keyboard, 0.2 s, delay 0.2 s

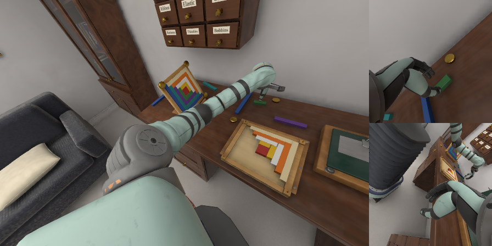R 391 445 -208, 0 100 0, -51 0 86, 26, tips 13 20 104, 20 59 105, 6 59 105. L 317 468 534, 1 100 0, -56 1 -83, 32, tips 13 -17 104, 20 -61 105, 6 -62 105. Base. Head 60 41. Camera 521, -16 73 66, 98 21 0

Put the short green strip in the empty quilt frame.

R> x1 L> f1
